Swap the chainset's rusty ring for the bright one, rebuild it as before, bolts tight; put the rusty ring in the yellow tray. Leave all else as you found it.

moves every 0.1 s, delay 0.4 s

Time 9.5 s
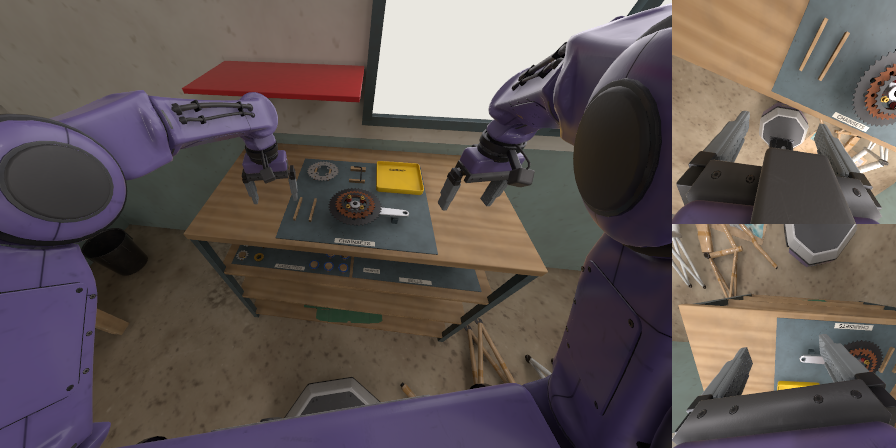C550 R573595341500600500401500487094e539514268 L458610361500600500599500513094e439532282 E493550

hold
R499501500
R495505499498497500500
R489512498495492501500
R480519496491486501500e507502509
R471527493488480502500e511503513
R463533490485475503500e513504517
R456536486484469505500e515506520
R449536483483464507500e517508523
R443534479483460510500e519510525
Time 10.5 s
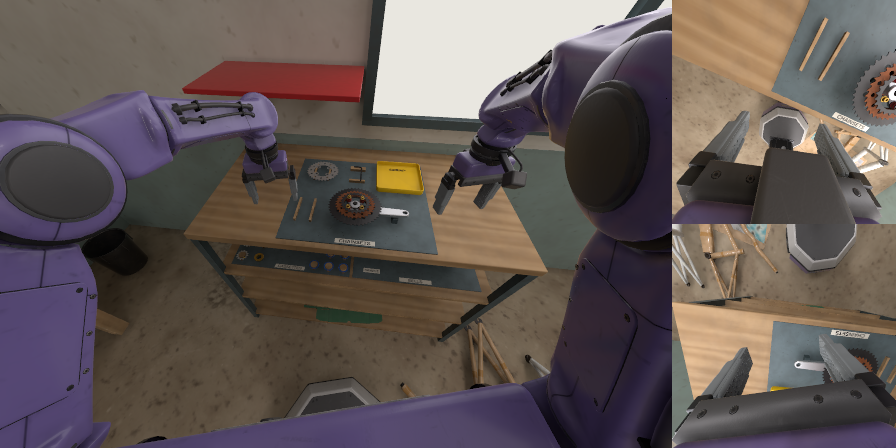C550 R568599340500600493403498476094e541515271 L458610361500600500599500513094e439532283 E493550

R438530477483457512500e521512527
R436523476485454514500e523514527
R435515476488453517500e525516526
R436506478492452519500e526517525
R441501481495451519500e525520525
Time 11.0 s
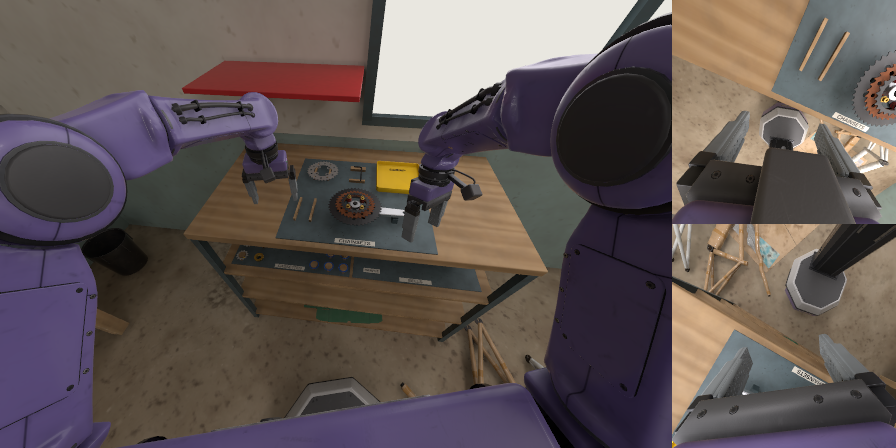C550 R546615332501595467429478433094e548518281 L458610361500600500599500513094e439532282 E493550

R449498487499449518500e524522525
R458498494503448517500e522525525
R463496503508449517500e520525523
R466493510511453516500e519525520
R468488516513458515500e518524517
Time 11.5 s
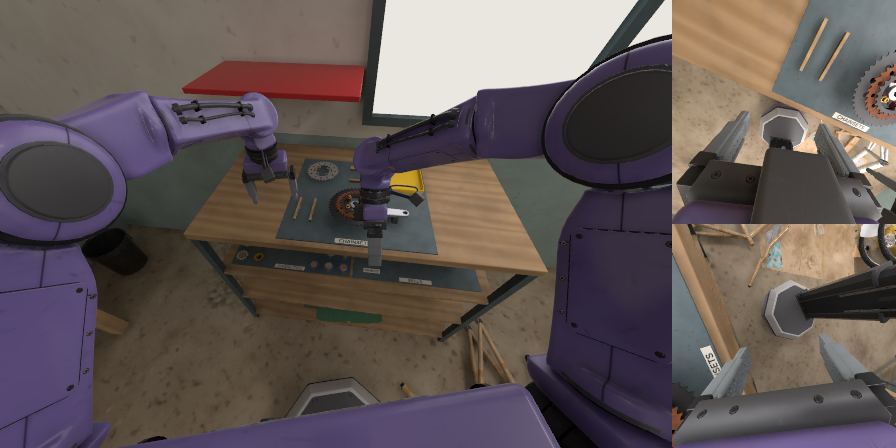C550 R518620323508590456500456410094e559527293 L458610361500600500599500513094e439532282 E493550

R471484519515464514500e516523515
R474481521515471513500e515520512
R479481521514477511500e513517509
R484482519512483509500e511514507
R489486515509488506500e508511505
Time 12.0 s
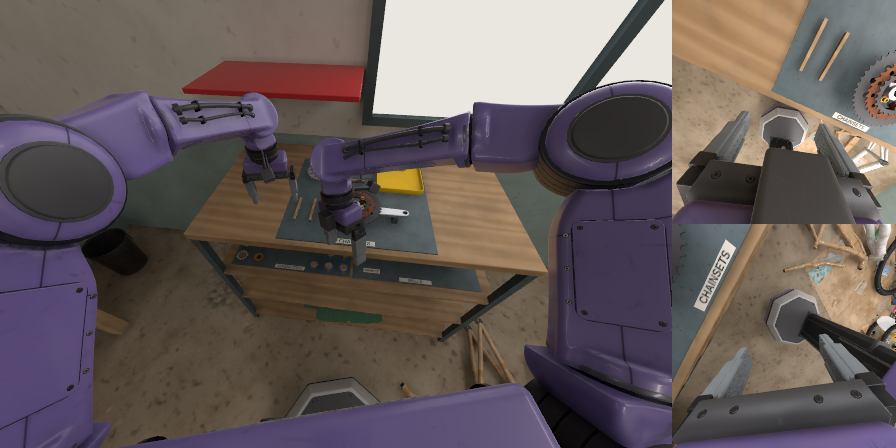C550 R502617326512597477570476433094e567537302 L458610361500600500599500513094e439532282 E493550

R493490510506492504500e506507503
R497495505
hold
hold
hold
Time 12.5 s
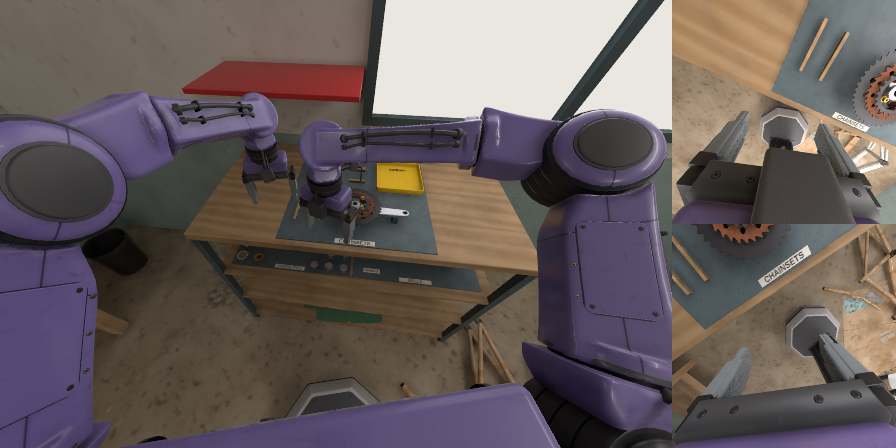C550 R494610334501600498590498456094e571544305 L458610361500600500599500513094e439532282 E493550

L499500499
L494502497499499501500
L485505491498497502500e488498498
L473509484497494504500e477496496
L462513475496491505500e465494492
L455516467495490506500e457494489
L453518460496491507500e449495484
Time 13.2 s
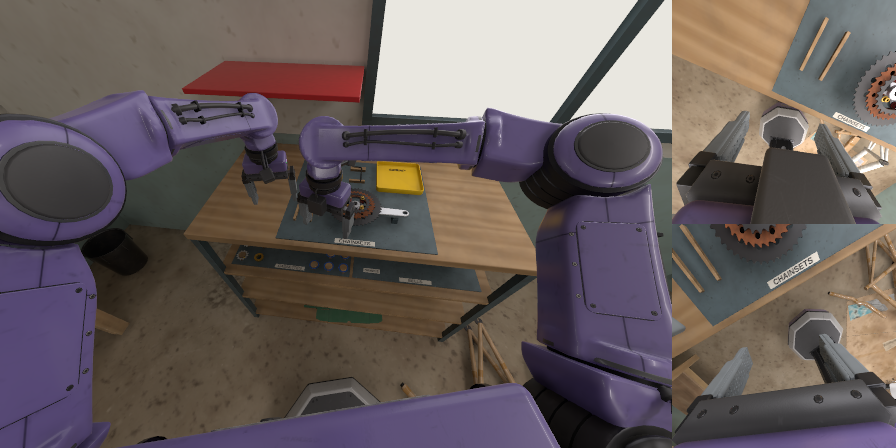C550 R494609335500600500591500458094e571544305 L457611360499600499599501513094e438532282 E493550

L457518456498493508500e443497480
L464516455502495507500e439501475
L473512457506497506500e438505470
L483508461510499504500e440511467
L492502468514501502500e444515465
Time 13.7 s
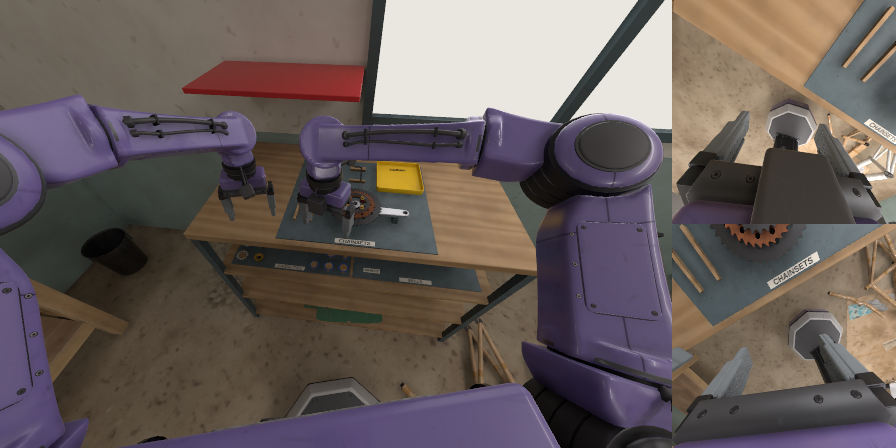C550 R494609335500600499591500458094e571544305 L440617347491599493596510526094e419529276 E493550

L500498475517502500500e450518466
L506493481519502498500e457519468
L510490486519502497500e465519472
R500500500 L511489491516502496500e474517477
L509491494512502497500e482513483
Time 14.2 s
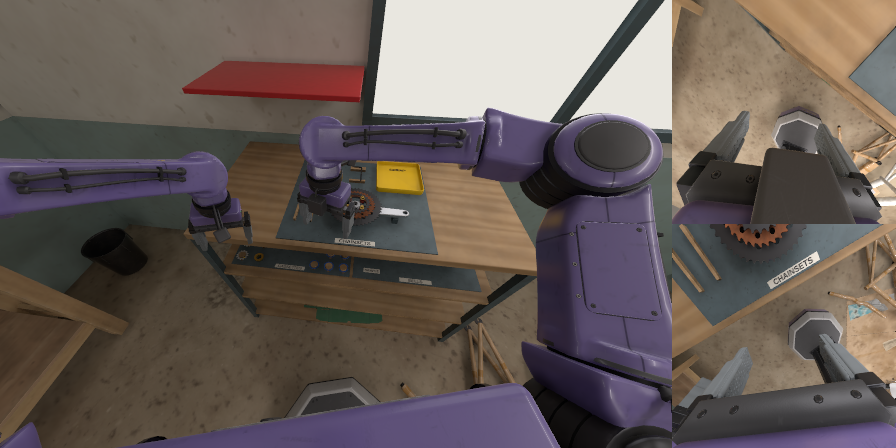C550 R494609335500600499591500458094e572544305 L430621330485599506594513530094e393534262 E493550

L506494497507501498500e490508490
hold
L501499499501500500500
hold
hold
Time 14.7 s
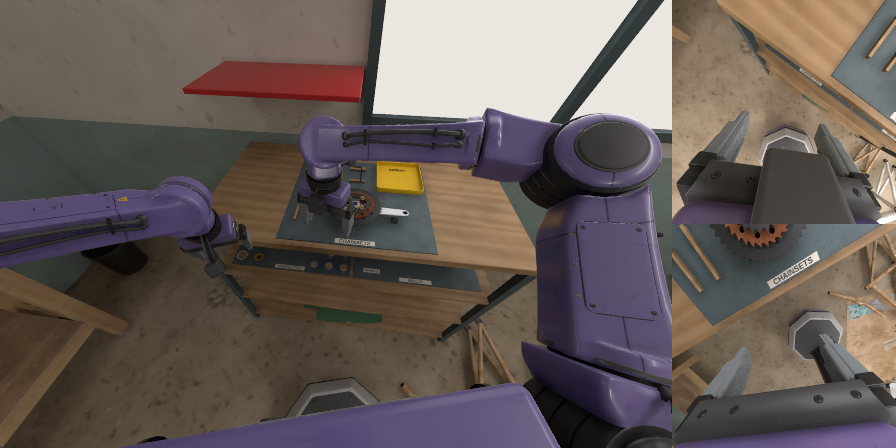C550 R494609335500600500591500458094e571544305 L434618325490595531596501529094e381541252 E493550

hold
B500500498
B500500489
B500500474
R502500500 L501500501 B500500457
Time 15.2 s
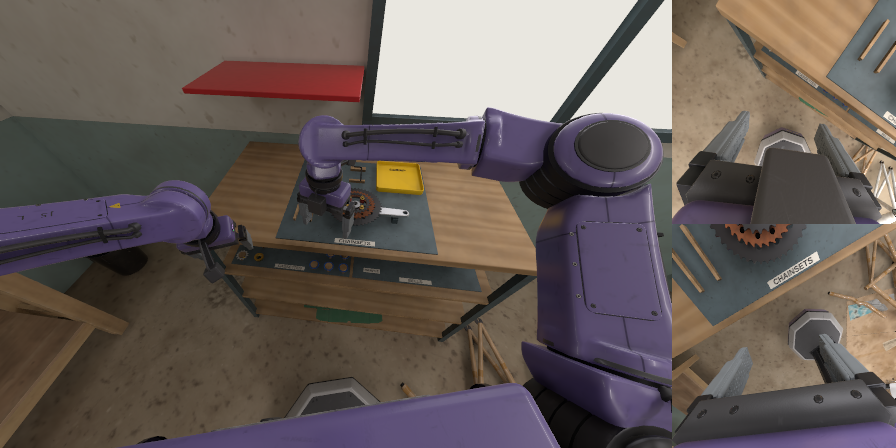C550 R494609335500600500591500458094e571544305 L434617324490594533596500529094e381541252 E493550

B500500444
L503500501 B500500436
R502500500 B500500431
B500500431
B500500434
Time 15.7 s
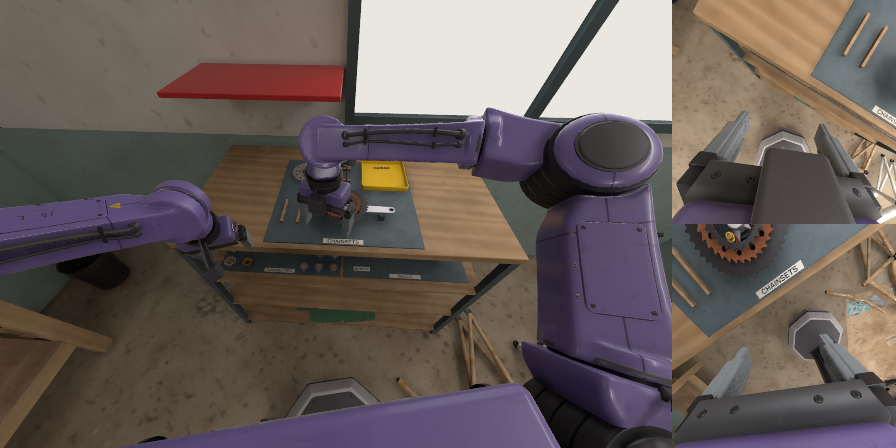C550 R494609335500600500591499458094e572544305 L434617325490594533596500529094e381541252 E493550

B500500443
B500500454
B500500468
R498500500 B500500484
R497500500 L498500499 B506500497
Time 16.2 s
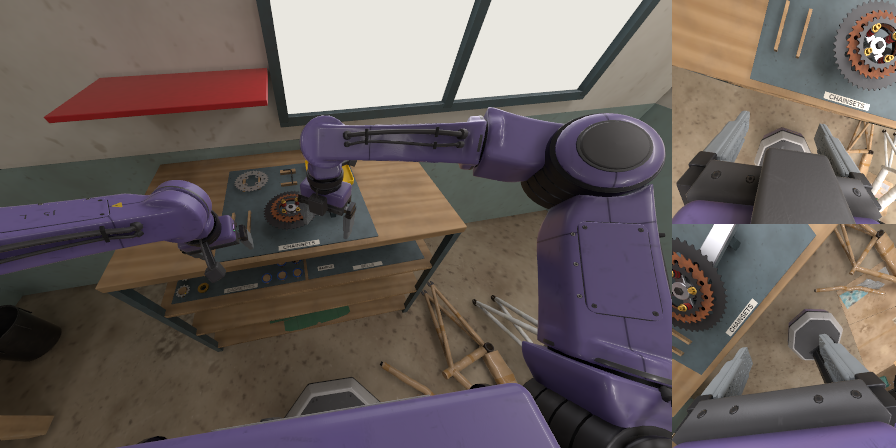C550 R494609335500600499591500458094e570544306 L434617325490594533596500529094e380541249 E493550

B520500502
B535500501
R500503506500500500500 L499503506 B544500500
R501503506 B545500500
B536500500
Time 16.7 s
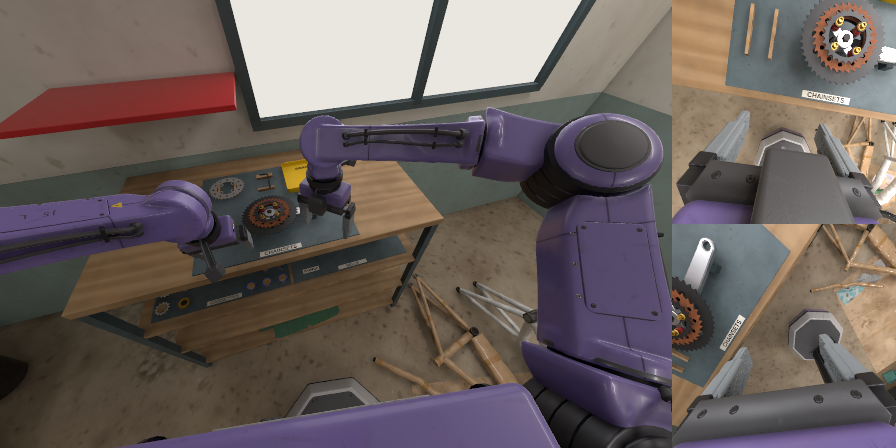C550 R494608336500600500591500458094e571544307 L434617325490594533596500529094e381541254 E493550

B520500500
hold
B500500500
B501500500
R500501502 B503500500
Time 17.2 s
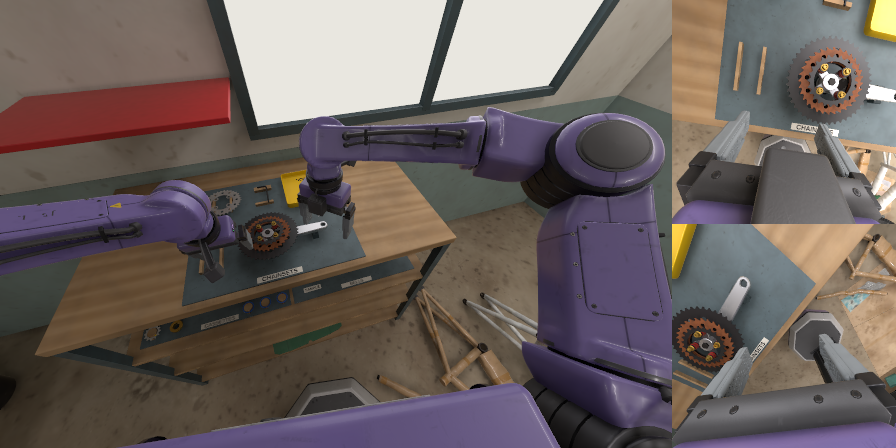C551 R494610334500600499591500458094e572543302 L434618324490594532596500529094e381541249 E493550

B504500500
B505500500
B506500500
B507500500
B508500500
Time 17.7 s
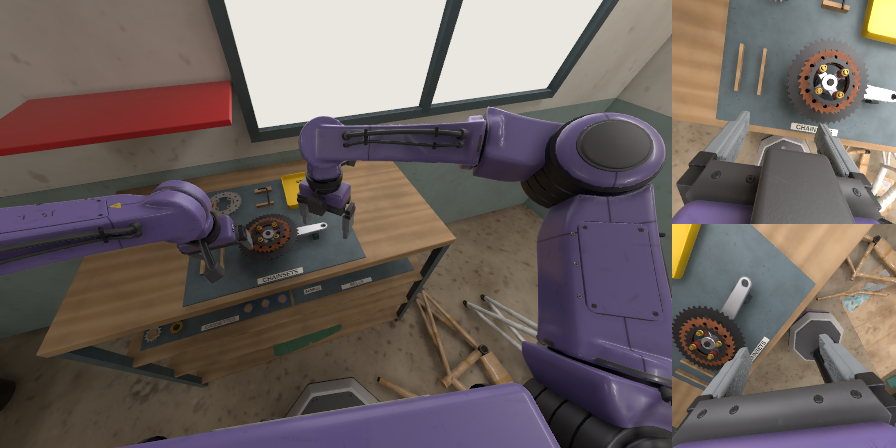C550 R494609335500600500591500458094e572543304 L434617324490594533596500529094e381541251 E493550

B509500500
B509500500
B509500500
B510500500
B510500500
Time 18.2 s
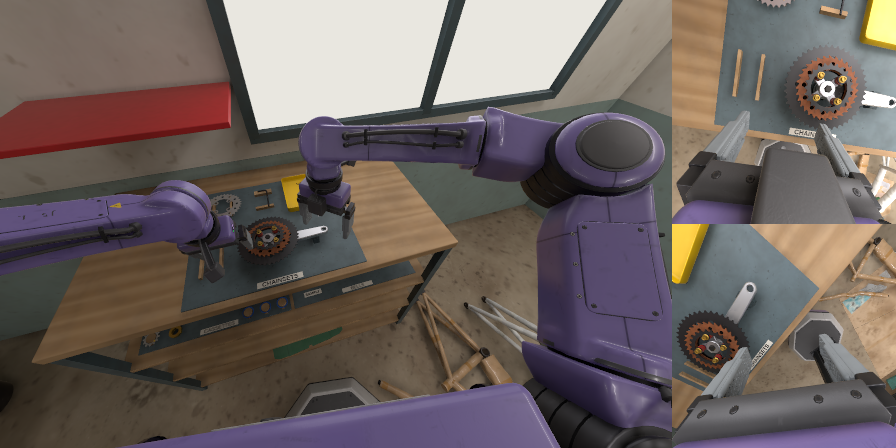C550 R494609335500600500591500458094e571544305 L434617325490594533596500529094e381541252 E493550

B511500500
B511500500
B511500500
B510500500
B510500500
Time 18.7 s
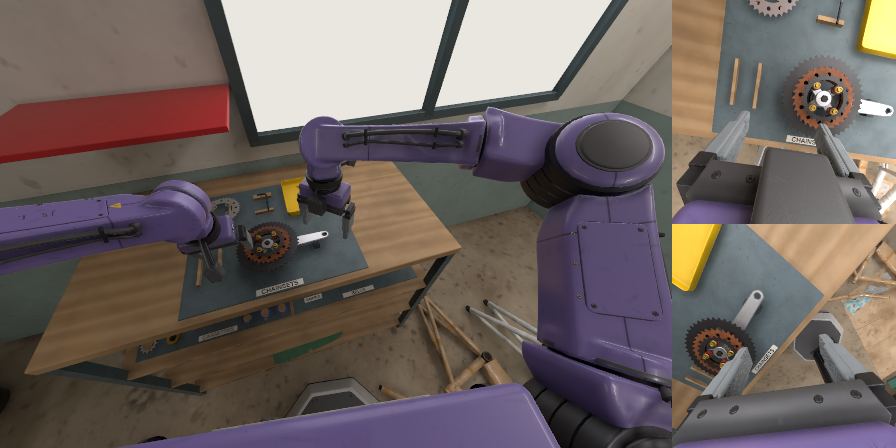C550 R494609335500600500591500458094e572544304 L434617325490594533596500529094e381541251 E493550

B510500500
B510500500
B510500500
B509500500
B508500500
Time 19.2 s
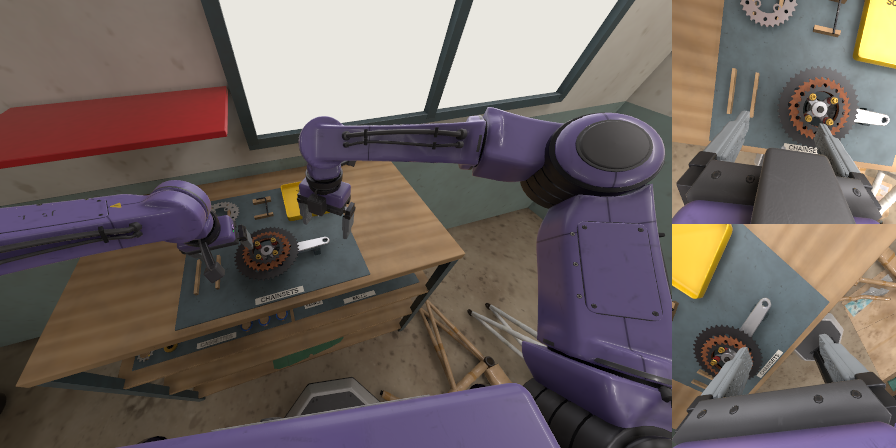C550 R494609335500600500591500458094e571544305 L434617325490594533596500529094e381541252 E493550

B507500500
B507500500
B506500500
B505500500
B504500500
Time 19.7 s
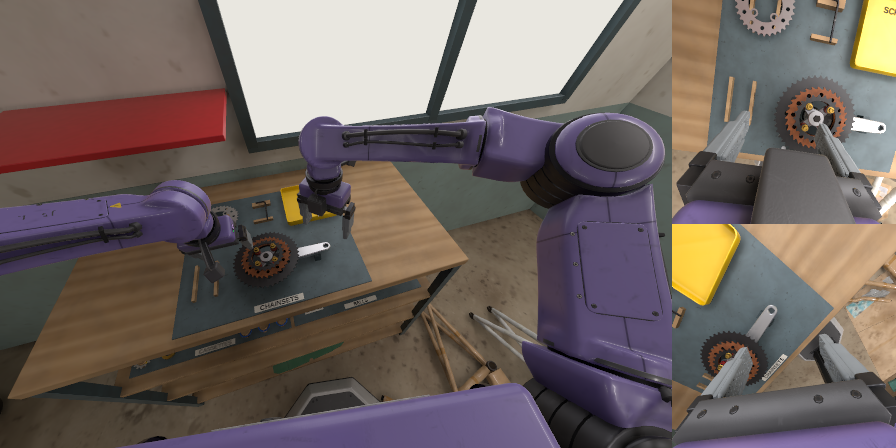C550 R494609335500600500591500458094e571544305 L434617325490594533596500529094e381541252 E493550

B503500500
hold
hold
B501500500
hold
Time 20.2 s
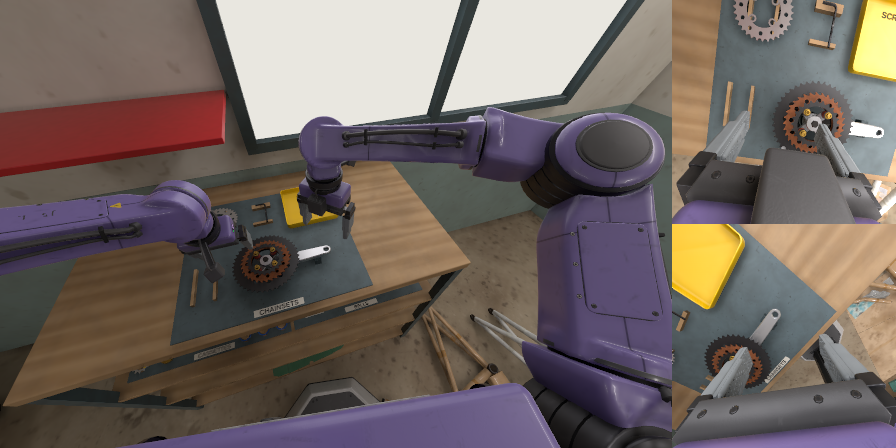C550 R494609335500600500591500458094e571544304 L434617325490594533596500529094e381541252 E493550

B502500500
B503500500
B504500500
B504500500
B504500500
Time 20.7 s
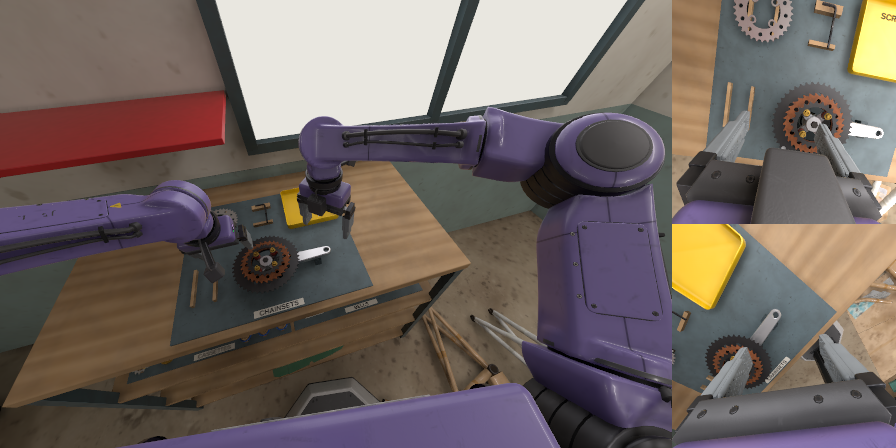C550 R494609335500600500591500458094e571544305 L434617325490594533596500529094e381541252 E493550

B505500500
B505500500
B505500500
B505500500
B505500500
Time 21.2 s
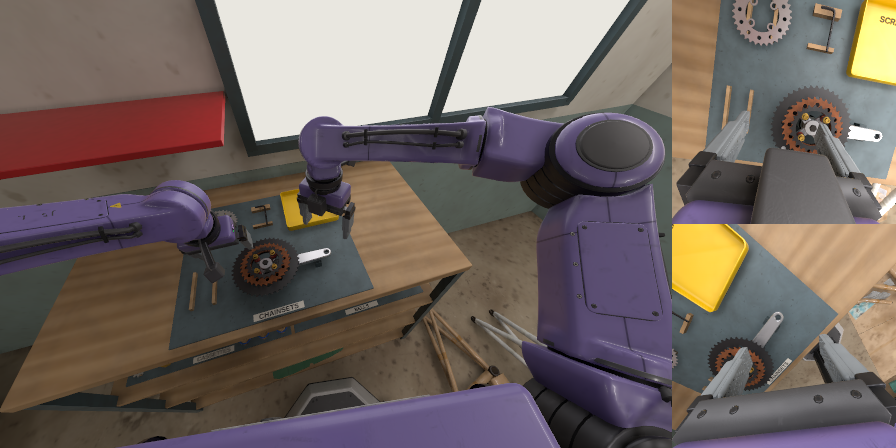C550 R494609335500600500591500458094e571544305 L434617325490594533596500529094e381541252 E493550

B504500500
B504500500
B503500500
B503500500
hold
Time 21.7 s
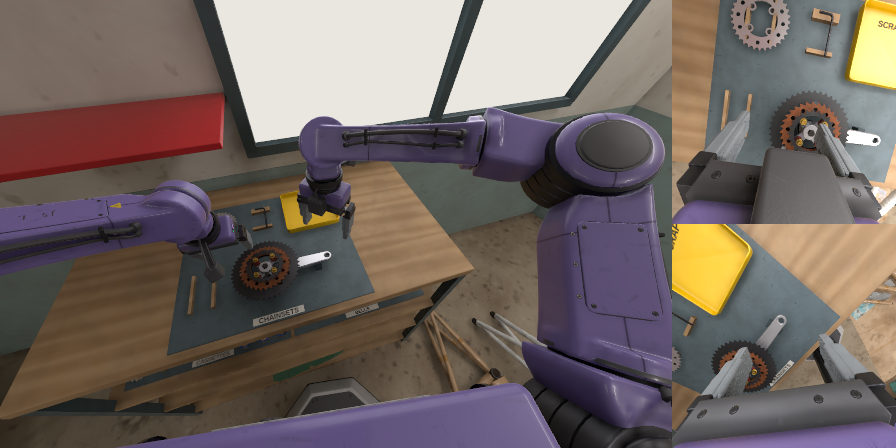C550 R494609335500600500591500458094e572544304 L434617325490594533596500529094e381541252 E493550

hold
hold
hold
E510498
E534494
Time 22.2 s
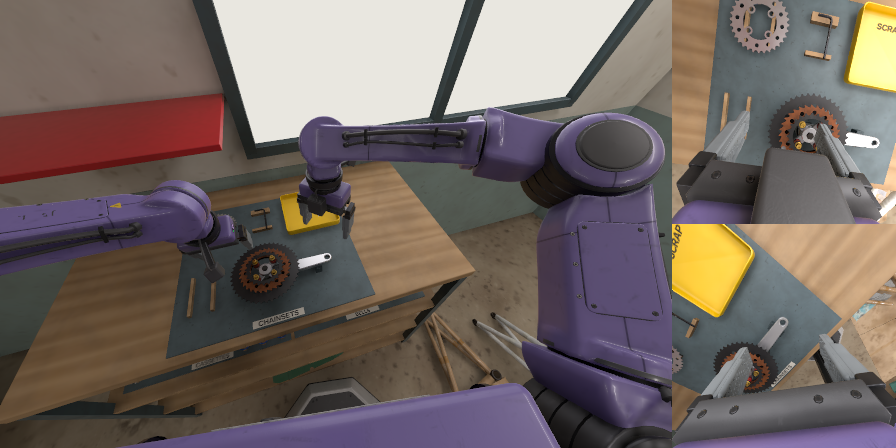C550 R494609335500600500591500458094e572544304 L434617324490594533596500529094e381541252 E493550

E560489
E575486
E566488
E542492
hold
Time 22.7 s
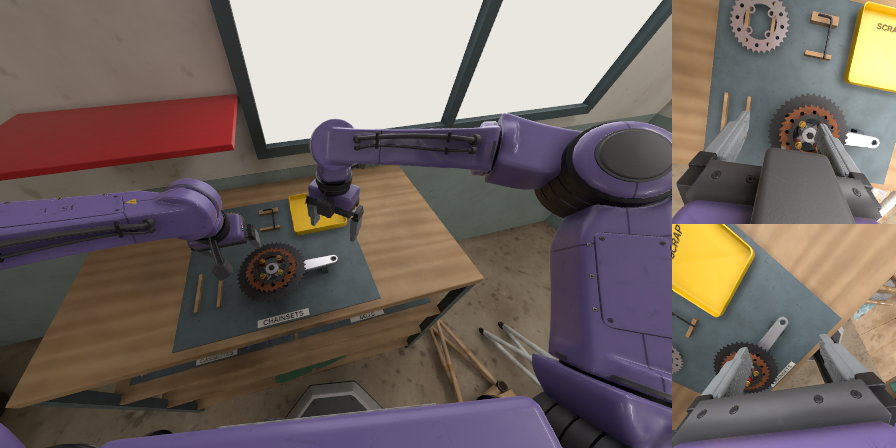C549 R506609335500600500585500448094e579544296 L445618331494594534598500518094e384541265 E499548

hold
hold
hold
hold
hold
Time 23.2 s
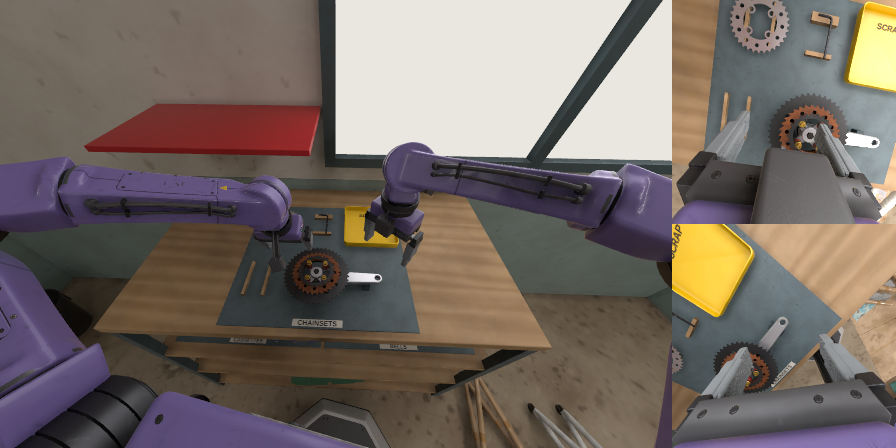C547 R530610330500600500571500430094e593545275 L470618340502594534600500495094e396542290 E512546

L508509516500500500460
L517517532500500500460
L525525546500500500460e537505534
L529527551500500500468e540511536
L529528553e542517535
L529528553e542520532
L528529553e542525530
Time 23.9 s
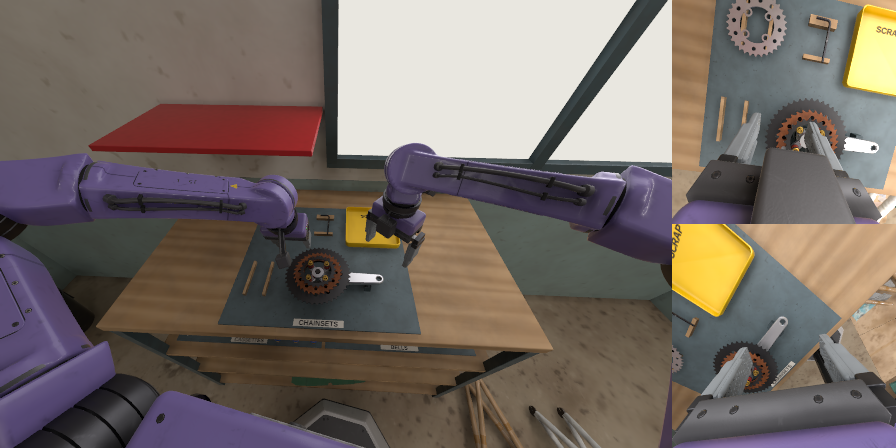C547 R530610330500600500571500430094e593545275 L474622348501594534600500495041e404542297 E513546

L527530551
L522530543
L517527534
L510522523
L505517514501500499500
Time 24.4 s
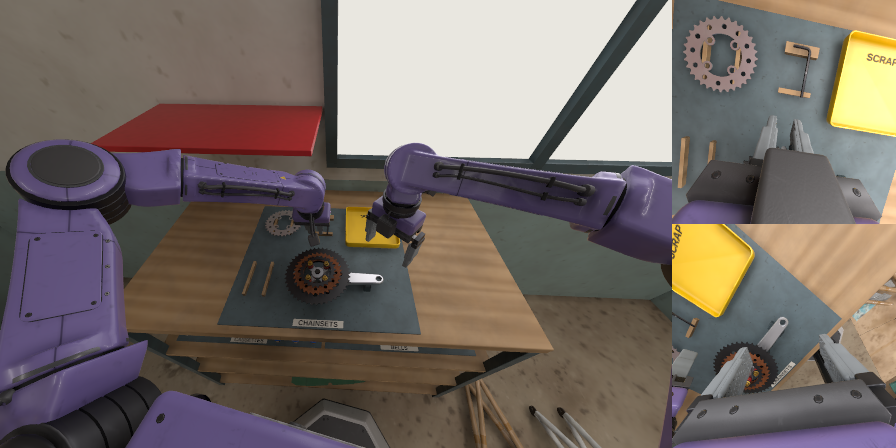C547 R530610330500600500571500430094e593545275 L486635371501594533600501495022e423552312 E513546

L502510507
hold
hold
hold
hold
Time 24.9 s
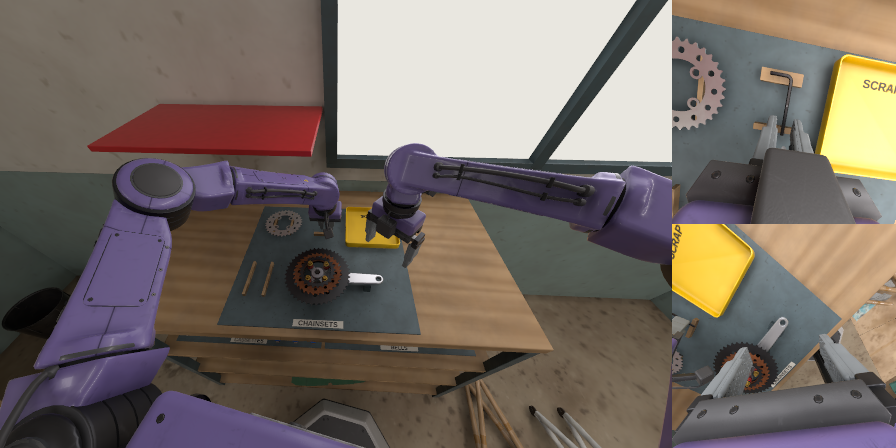C547 R530610330500600500571500430094e593545275 L492645383501594534600500495022e432560316 E513546

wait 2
L500505502
L501509503
L501512504e501510502
L500511504
L500508503
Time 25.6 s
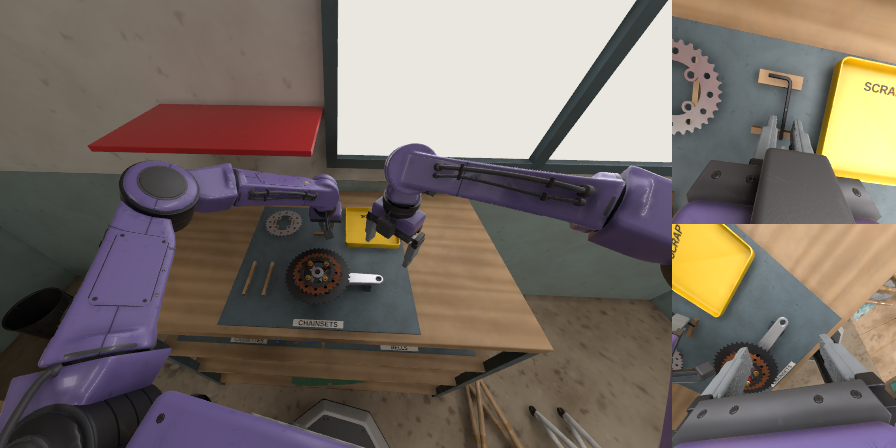C547 R530610330500600500571500430094e593545275 L492646384502594534600500495022e432560316 E513546

L500505502
hold
hold
hold
L500500500500500500478
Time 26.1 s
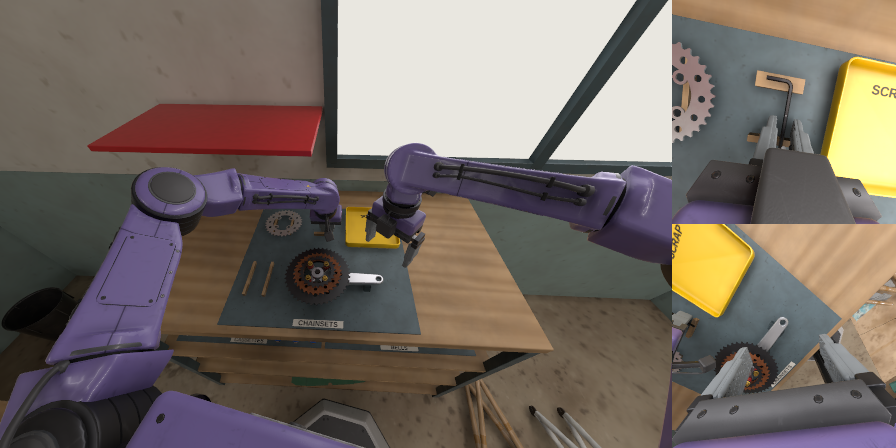C547 R530610330500600500571500430094e593545275 L492651385502594534600500495022e433563317 E513546

hold
hold
hold
hold
hold
L500494500
